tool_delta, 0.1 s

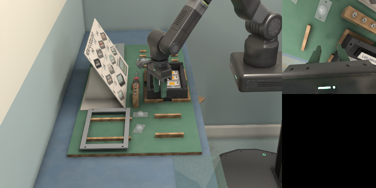R 53 846 1532, 0 100 0, -49 0 87, 45. Base. Camera 932, -1 49 87, 100 3 0

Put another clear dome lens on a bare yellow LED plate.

R558465500501501465500 B500500500
